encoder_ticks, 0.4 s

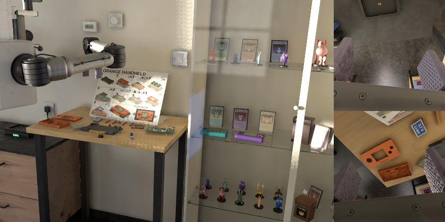R joints 97 15 -86 89 -83 96 -106, 525 1 239, 0 0 -100, 0 -100 0, 94. L joints -19 111 23 113 109 -84 30, 413 443 262, 0 0 -100, 0 -100 0, 94. Torso joints 429. Base. Camera -736 -1459 527, 78 58 -25, 60 -80 3
3150,2219,1072,3058,1098,3142,845,94,1831,3315,2306,3334,3293,1090,2387,94,429,0,0,2048

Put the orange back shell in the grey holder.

3149,2220,1072,3059,1098,3141,846,94,1832,3315,2305,3335,3293,1089,2387,94,429,5,-10,2064
